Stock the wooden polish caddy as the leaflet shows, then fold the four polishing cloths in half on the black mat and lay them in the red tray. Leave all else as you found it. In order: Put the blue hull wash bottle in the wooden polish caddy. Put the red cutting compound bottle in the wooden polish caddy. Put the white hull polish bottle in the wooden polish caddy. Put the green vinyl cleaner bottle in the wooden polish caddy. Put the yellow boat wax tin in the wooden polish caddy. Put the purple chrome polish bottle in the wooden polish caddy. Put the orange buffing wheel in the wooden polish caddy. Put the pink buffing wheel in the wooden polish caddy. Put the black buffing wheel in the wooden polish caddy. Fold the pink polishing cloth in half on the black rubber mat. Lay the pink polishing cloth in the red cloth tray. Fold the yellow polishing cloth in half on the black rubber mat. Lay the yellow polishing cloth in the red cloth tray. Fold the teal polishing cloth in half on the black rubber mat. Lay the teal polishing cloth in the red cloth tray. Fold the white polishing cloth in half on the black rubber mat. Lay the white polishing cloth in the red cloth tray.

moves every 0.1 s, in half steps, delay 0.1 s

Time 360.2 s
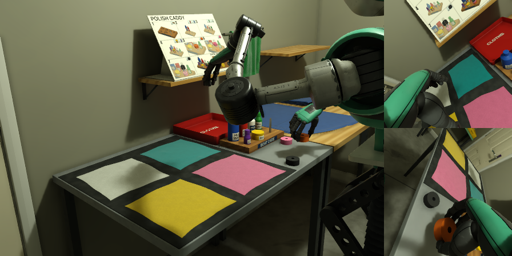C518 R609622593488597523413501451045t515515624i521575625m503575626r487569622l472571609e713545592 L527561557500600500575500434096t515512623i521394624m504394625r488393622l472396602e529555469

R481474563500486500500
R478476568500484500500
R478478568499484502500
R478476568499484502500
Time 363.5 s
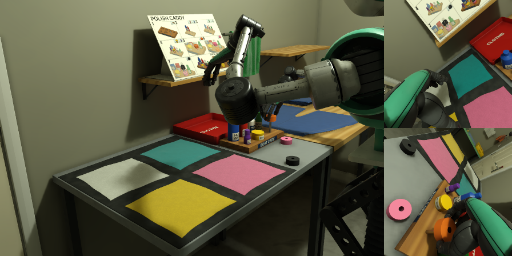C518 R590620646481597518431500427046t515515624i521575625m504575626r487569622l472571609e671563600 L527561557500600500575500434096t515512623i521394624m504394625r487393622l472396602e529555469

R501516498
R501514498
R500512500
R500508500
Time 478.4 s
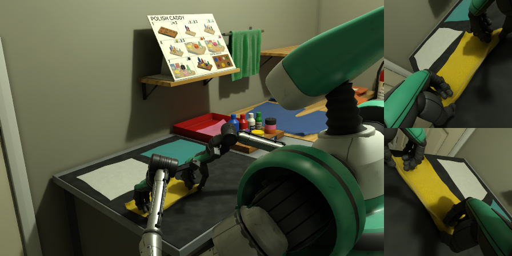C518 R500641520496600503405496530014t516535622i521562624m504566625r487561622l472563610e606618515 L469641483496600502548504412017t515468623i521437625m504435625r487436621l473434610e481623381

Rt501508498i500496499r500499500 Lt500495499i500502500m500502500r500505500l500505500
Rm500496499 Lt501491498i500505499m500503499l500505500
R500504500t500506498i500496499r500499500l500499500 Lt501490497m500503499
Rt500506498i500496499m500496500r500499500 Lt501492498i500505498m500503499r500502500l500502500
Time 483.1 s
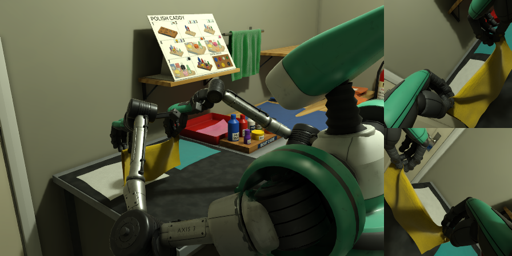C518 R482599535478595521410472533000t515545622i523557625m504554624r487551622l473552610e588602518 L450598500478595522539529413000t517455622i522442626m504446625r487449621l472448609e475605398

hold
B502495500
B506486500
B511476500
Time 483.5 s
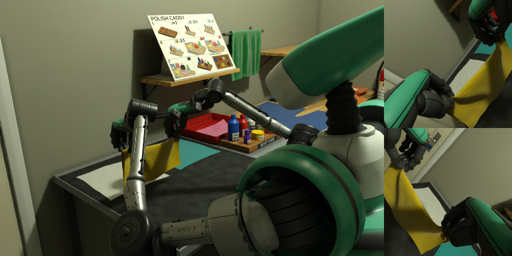C518 R483599535478595522410472533000t515545622i523557625m504554624r487551622l473552610e589602519 L450598500478595522539529413000t517455622i522442626m504446625r487449621l472448609e475605398

B515467500
B519459500
B522451501
B524446501
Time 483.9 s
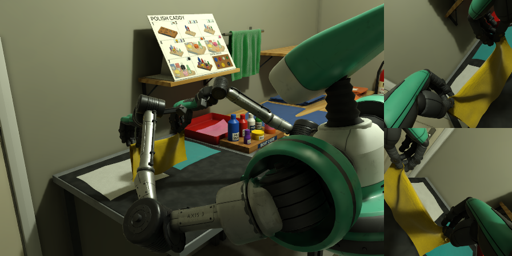C518 R488599552478595522410472533000t515545622i523557625m504554624r487551622l473552610e595602538 L456598517478595522539529413000t517455622i522442626m504446625r487449621l472448609e482605418

B526442501
B527439500
B528438500
B527438500
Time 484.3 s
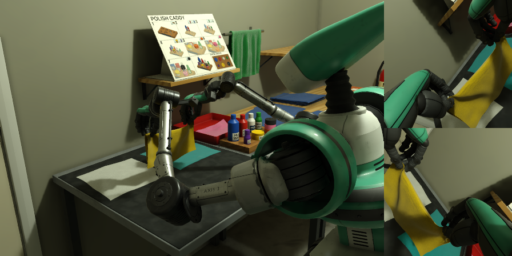C518 R497599578478595521410472533000t515545622i523557625m504554624r487551622l473552610e604602565 L465598543478595522539529413000t517455622i522442626m504446625r487449621l472448609e491605444

B526441500
B525444500
B523450500
B520457501
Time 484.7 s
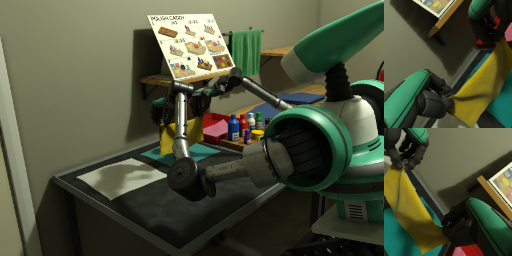C518 R507599604478595521410472533000t515545622i523557625m504554624r487551622l473552610e613602590 L474598569477595521539529413000t517455622i522442626m504446625r487449621l472448609e500605469

B516465501
B512473500
B507482500
B503492500
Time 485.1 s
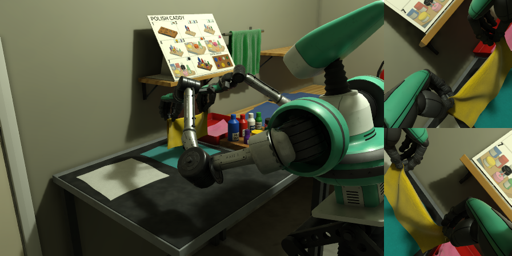C518 R511599619478595521410472533000t515545622i523557625m504554624r487551622l473552610e617602603 L479599584477595521539529413000t517455622i522442626m504446625r487449621l472448609e504605482

B501494500
B500487500
B500474500
B500463500
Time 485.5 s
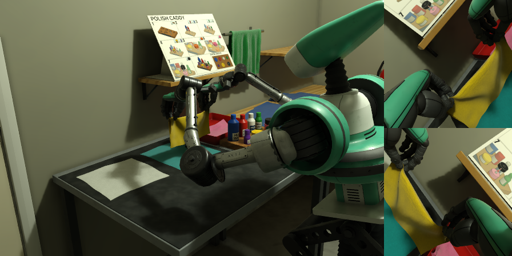C518 R512599620478595522410472533000t515545622i523557625m504554624r487551622l473552610e619602605 L480598585478595522539529413000t517455622i522442626m504446625r487449621l472448609e506605484

B500453499
B500446499
B500441500
B500439501
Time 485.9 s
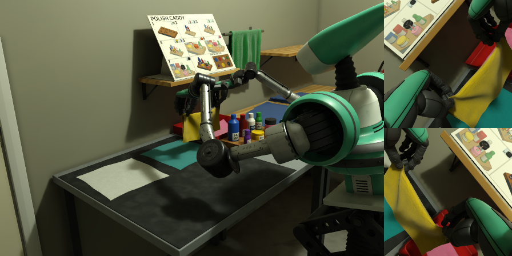C518 R526599635478595521410472533000t515545622i523557625m504554624r487551622l473552610e632602618 L494598600478595522539529413000t517455622i522442626m504446625r487449621l472448609e519605498

B500437500
B500437499
B500440500
B500445500
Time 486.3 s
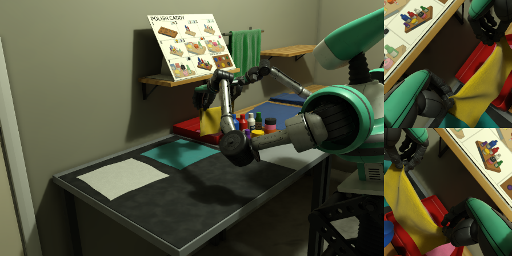C518 R545599655478595521410472533000t515545622i523557625m504554624r487551622l473552610e651602638 L512598620478595522539529413000t517455622i522442626m504446625r487449621l472448609e537605517

B500451500
B500459500
B500470500
B500481499
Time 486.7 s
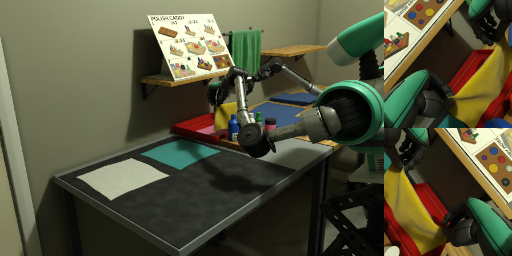C518 R560599671478595521410472533000t515545622i523557625m504554624r487551622l473552610e665602654 L527598636477595521539529413000t517455622i522442626m504446625r487449621l472448609e552605533

B500491500
hold
hold
hold
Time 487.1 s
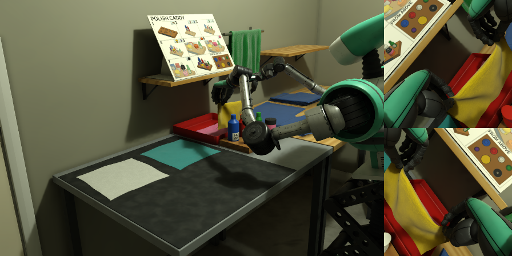C518 R563599674478595521410472533000t515545622i523557625m504554624r487551622l473552610e669602657 L531598639477595521539529413000t517455622i522442626m504446625r487449621l472448609e556605537

hold
hold
hold
hold
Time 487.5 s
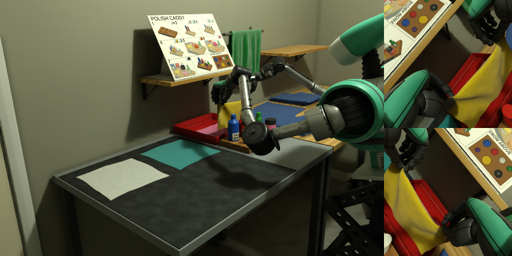C518 R563599674478595521410472533000t515545622i523557625m504554624r487551622l473552610e669602657 L531598639477595521539529413000t517455622i522442626m504446625r487449621l472448609e556605537

R499500501 L499502501
R497504503 L497504503
R494508505 L494508505
R491512508 L491512508499500499500
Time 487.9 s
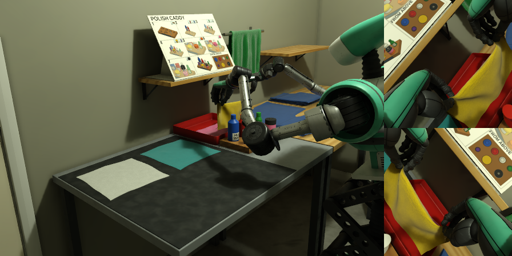C518 R563599674478595521410472533000t515545622i523557625m504554624r487551622l473552610e669602657 L530599640477595522539529413000t517455622i522442626m504446625r487449621l472448609e556605537

R488514511499500499500 L488516511
R487516512 L487518512
R487516510 L486520511499500499500
R488518508499500501500 L488520511
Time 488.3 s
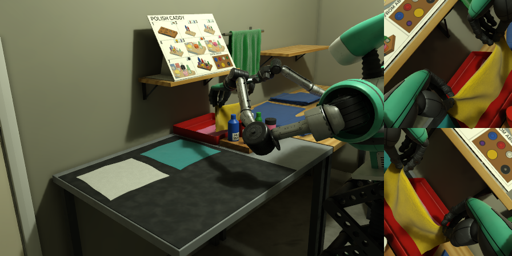C518 R560602677479596521410473533000t515545622i523557625m504554624r487551622l473552610e667603657 L528602642478595521539528412000t517455622i522442626m504446625r487449621l472448609e556606538

R491520508497500500500 L490518510499500499500
R493520510 L491520508
R494522505499500499500 L494522505499500499500
R496524504 L496524504
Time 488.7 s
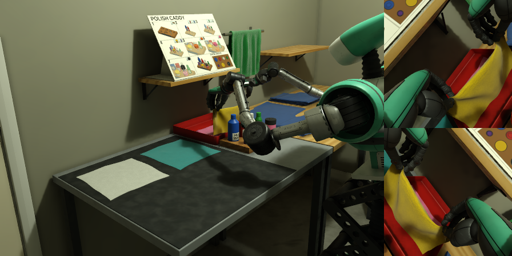C518 R558607679479596519410474534000t515545622i523557625m504554624r487551622l473552610e666604655 L525607644480596519540526412000t517455622i522442626m504446625r487449621l472448609e557607539

R494522505499500499500 L494524505499500499500
R491524508499500499500 L491524508
R487526512499500499500 L487526512499500499500
R484528515 L484528515
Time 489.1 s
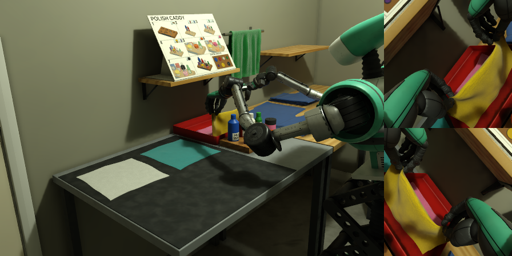C518 R557612680480596518409475534000t515545622i523557625m504554624r487551622l473552610e666605655 L524612645481596518540525412000t517455622i522442626m504446625r487449621l472448609e558608540

R481530518 L481528518
R480530519 L480530519
R477530519 L478530521
R478528521500500500500 L478528521
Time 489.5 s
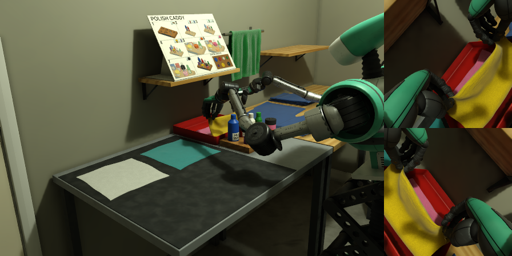C518 R552619684481597518409476534000t515545622i523557625m504554624r487551622l473552610e662605653 L520620649481597518540524412000t516455622i522442626m504446625r487449621l472448609e560608543

R478528521 L478528521
R480526519 L480526519
R481524518 L481524518
R483522516 L481522518
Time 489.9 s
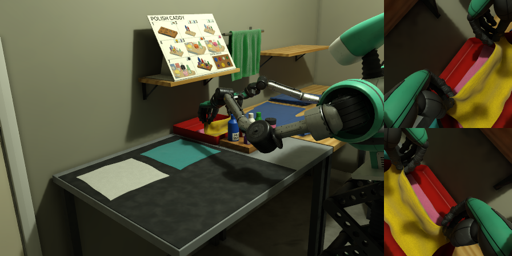C518 R547626688481597517409476534000t515545622i523557625m504554624r487551622l473552610e657604650 L515626654481597518540524412000t516455622i522442626m504446625r487449621l472448609e561606548

R481520515 L483520516
R484518515 L484518515
R484518515 L484518515
R484518515 L484518515
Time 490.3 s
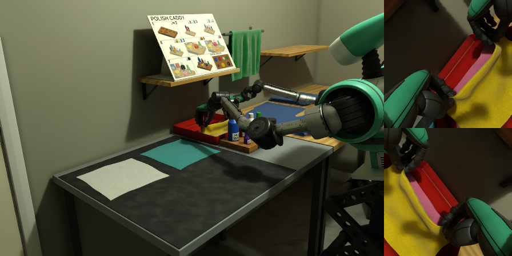C518 R544630692481597517409476534000t515545622i523557625m504554624r487551622l473552610e654603649 L511630657481597518540524412000t516455622i522442626m504446625r487449621l472448609e563605551

R484518515 L484518515
R484518515 L484518515
R484516512 L485514514
R488514511 L488512511
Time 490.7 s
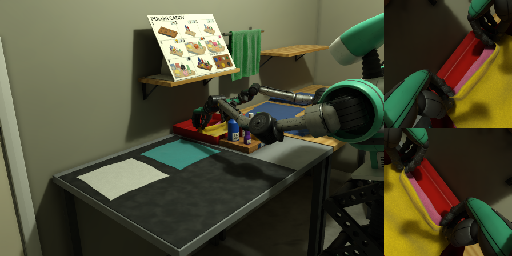C518 R540635695481597517409476534000t515545622i523557625m504554624r487551622l473552610e647599645 L508635661481597518540524411000t516455622i522442626m504446625r487449621l472448609e566601557

R491508508 L491508508
R496504504 L494506505
R499502501
hold
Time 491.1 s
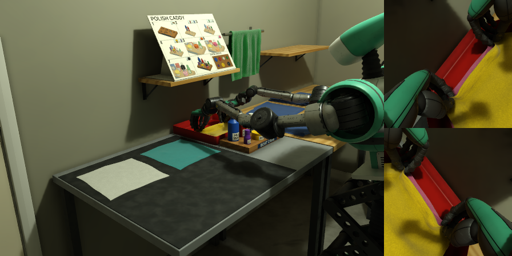C518 R538636697481597518409476534000t515545622i523557625m504554624r487551622l473552610e645597643 L506637662481597518540524412000t516455622i522442626m504446625r487449621l472448609e567598560

hold
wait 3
R500498500t503518492i497485495m501495498l500501500 L500498500t502481491i498515494l500499500
Rt501508497i498491497m501498499r500503500l500504500 Lt500491497i499510497m500503499r500497500l500496500
Rt500494501i499499499m500503500r500507500l499508500 Lt499505501i499501499m500497500r500493500l501494500
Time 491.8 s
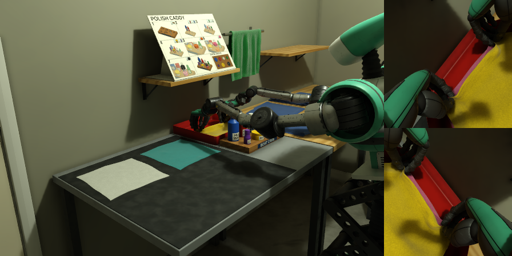C518 R538636697481597518409476534000t515545622i522557626m504554624r487551622l473552609e645597643 L506637662481597518540524412000t516455622i521442626m504446625r487449621l472448609e567598560

R499498501t500490502i500502499m500505501l500508500 L500498500t499510502i500499500m500496501r500492500l500493500
Rt500489503r500506500 Lt499511502i500498499m500496500l500494500
Rt500492502 Li500498500
Rt500498500 Lt500502500m500499500
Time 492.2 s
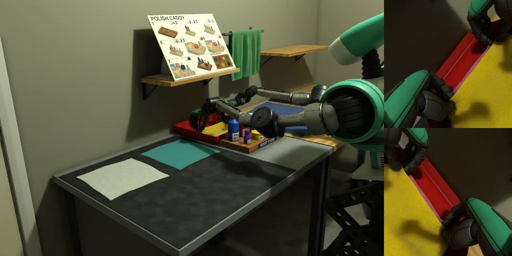C518 R538636697481597518409476534008t515535625i521558625m504559625r487558622l472561609e644597643 L506636662481597518540524412009t515465624i521441625m504442625r487441621l472440609e567598560

hold
R500498500t500499500i500502501m500502500r500502500l500502500 L501498501t500501500i500498500m500498500r500498500l500498500
hold
Rt500496500i500504500m500503500r500504500l500504500 Lt500503500i500497500m500497500r500496500l500496500
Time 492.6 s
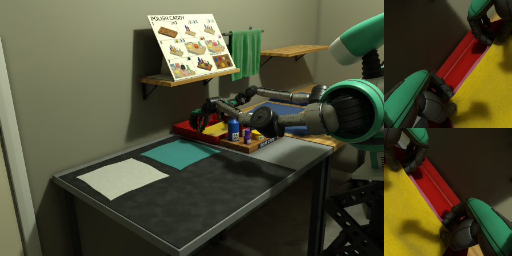C518 R538636697481597518409476534012t515533624i521560626m504560625r487561622l472562609e644596643 L506636663481597518540524412012t515467624i521440625m504440625r487440621l472438609e567598560

R499498499 L500498500
Lt500502500m500498500
Rm500501500 Li500499500
R501498499t500498500i500502500m500502500r500502500l500502500 L500496500t500502500i500498500m500498500r500498500l500498500
R501494499 L501494499t500502500i500498500
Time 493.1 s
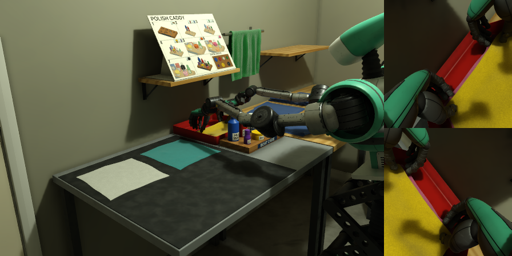C518 R538636697481597518409476534017t515531624i521563625m504563625r487564622l472565610e644596643 L506636663481597518540524412017t515469624i521437625m504437625r487437621l472435609e567598561

R503490497t500497500i500503500m500503500r500502500l500503500 L503490497t500503500i500497500m500497500r500497500l500497500
R506482495 L506484495
R509478492t500498500i500502500m500503500r500502500l500502500 L507478493t500503500i500497500m500497500r500498500l500498500
R509472492 L510474493
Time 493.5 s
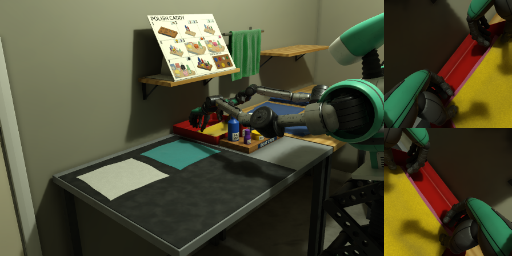C518 R538633696481597518409476534023t515528624i521566625m504566625r487566622l472568610e646598644 L507634662481597518540524412023t515472624i521434625m504434625r487434621l472432609e566599559

R512468489t500498500i500502500m500502500r500503500l500502500 L513468488t500502500i500498500m500498500r500498500l500498500
R517464484 L519464482
R528456477t501497500i500503500m500502500r500503500l500503500 L528456474t500502500i500498500m500498500r500497500l500497500
R538446467e544512530 L536446466499498499500t500502500i500498500
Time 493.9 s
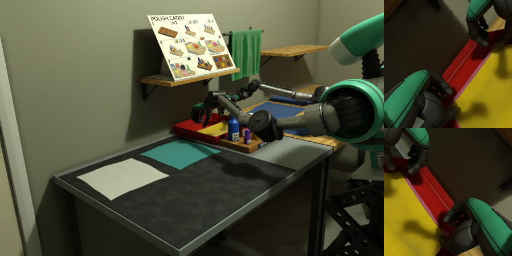C518 R541627693481597518409476534027t514526624i521568625m504568625r487569622l472570610e652600648 L510627659481596518540524412027t515474624i521432625m504432625r487432621l472430609e563602553

R545440460500502500500t500497500i500503500m500503500r500502500l500503500 L542440457t500503500i500497500m500497500r500497500l500497500e476510457
R548438458t500498500 L544438456
R548438458497502497500t500498500r500501500 L545440455499500499500t500502500
R547440459r500501500 L544440453497498497500i500499500
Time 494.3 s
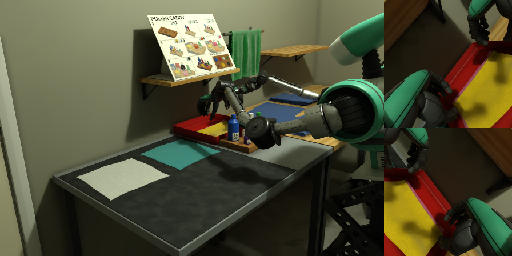C518 R549615686481596519410475535032t515523624i521571625m504571625r487571622l472573610e659602653 L517615652481596518541524412033t515476624i521429625m504429625r487429621l472427609e559604546

R547442459494502497500 L541440453496498496500
R549444459493502496500 L540442452495498494500
R542450466495502494500 L534452457495498494500
R529462475 L525464468
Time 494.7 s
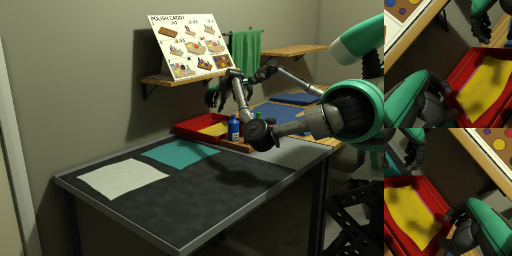C518 R560603677483597516410478537034t515522624i521571625m504571625r487572622l472573610e665601656 L526603642482597515543522412034t515477624i521429625m504429625r487428621l472427609e556604540

R516478485497500497500 L513478482497500497500
hold
hold
hold
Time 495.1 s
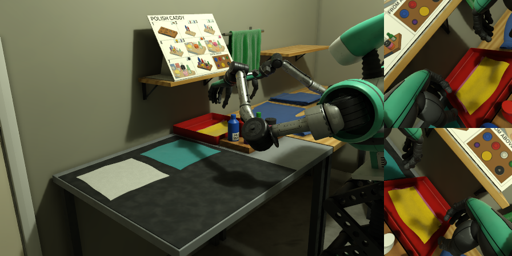C518 R564598674485598514410480538034t515522624i521571625m504571625r487572622l472573610e666600657 L530598637484598514544519412034t515477624i521428625m504429625r487428621l472427609e555602539

hold
R501498499 B500502500
B500510500
B501521500
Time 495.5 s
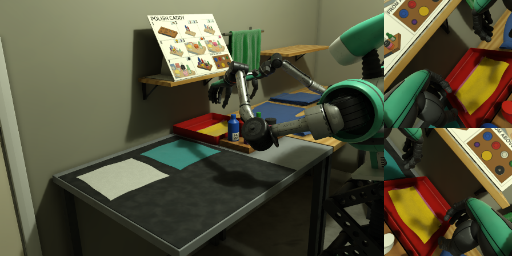C518 R564598673485598514410480538034t515522624i521571625m504571625r487572622l472573610e664600656 L530598637484598513544519412034t515477624i521428625m504429625r487428621l472427609e554602538

B501532500
B501542500
B501551501
B502557501
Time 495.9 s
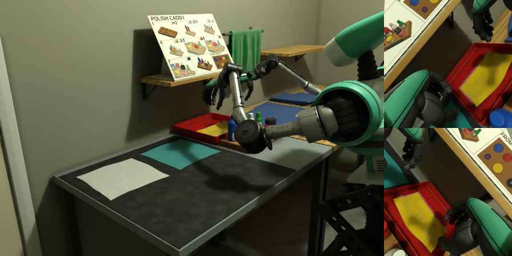C518 R553598663485598514409480538034t515522624i521571625m504571625r487572622l472573610e652600644 L519598626484598513544519412034t515477624i521428625m504429625r487428621l472427609e542602526

B502561500
B502564500
B501565500
B501564501
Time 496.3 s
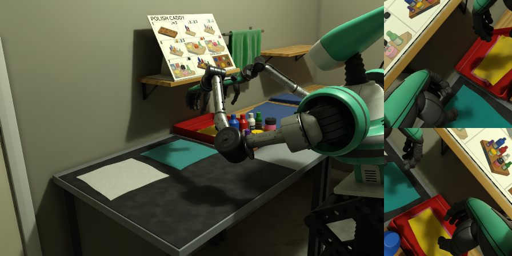C518 R534598644485598514409481538034t515522624i521571625m504571625r487572622l472573610e633600624 L500598607484598513544519412034t515477624i521428625m504429625r487428621l472427609e523602507

B502562501
B502557501
B502550500
B501541500
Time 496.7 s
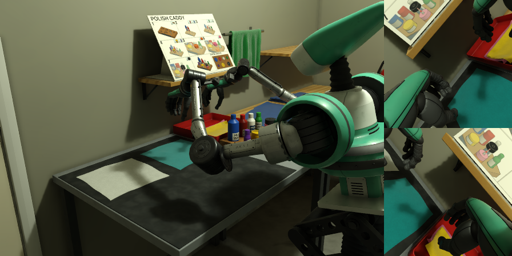C518 R517598627485598514409481537034t515522624i521571625m504571625r487572622l472573610e619600611 L483598590485598514544519412034t515477624i521428625m504429625r487428621l472427609e509602492

B501532500
B500522500
B500511500
hold
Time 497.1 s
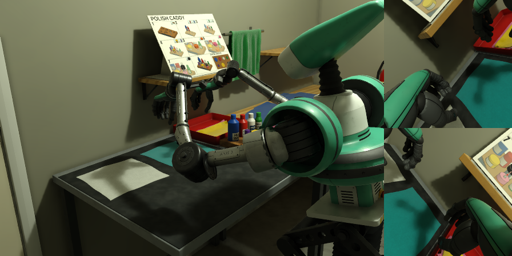C518 R507598616485598515409481537034t515522624i521571625m504571625r487572622l472573610e609600600 L473598580485598514544519412034t515477624i521428625m504429625r487428621l472427609e499602482

hold
hold
hold
hold
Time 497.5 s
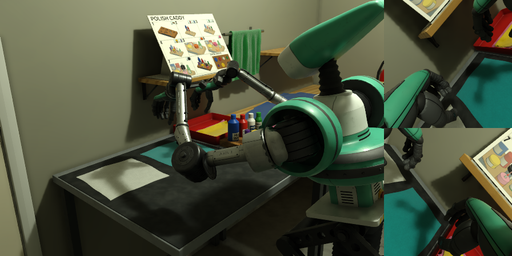C518 R507598616485598514409480538034t515522624i521571625m504571625r487572622l472573610e609600600 L473598580484598513544519412034t515477624i521428625m504429625r487428621l472427609e499602482

hold
hold
R504510499499500499500 L504510499499500499500
R507524496497502497500 L506524495497500497500
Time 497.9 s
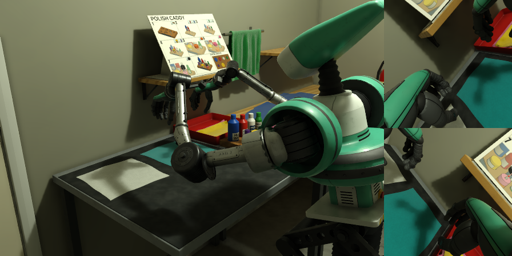C518 R507598616485598514409481537034t515522624i521571625m504571625r487572622l472573610e609600600 L473598579485598514544519412034t515477624i521428625m504429625r487428621l472427609e499603481

R513544493495502494500 L509544489495500494500
R519562491492504491500 L513560485492498491500
R522572488490504490500 L518574484490498490500
R522578488490504490500 L518578484490498490500
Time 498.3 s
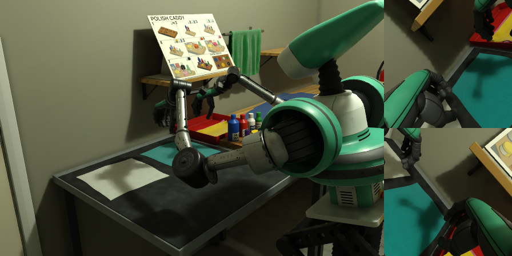C518 R510609614490599510409487540034t515522624i521571625m504571625r487572622l472573610e612606599 L475609577489599509545513412034t515477624i521428625m504429625r487428621l472427609e500608478

R523578487489504491500 L518578484492500488500
R523576487489504491500 L518574481492500488500
R524566488493502493500 L519566479493498493500
R524558488496502496500 L520558481496498496500
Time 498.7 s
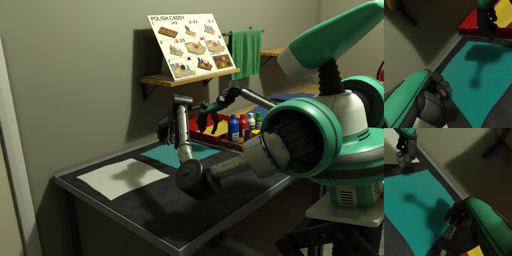C518 R515626611497600503410496543034t515522624i521571625m504571625r487572622l472573610e618613598 L479626573497600503547504412034t515477624i521428625m504429625r487428621l472427609e502615473

R522546488497500497500 L518546484
R519536488 L515536486
R513526493 L510526490
R507520496 L506518495
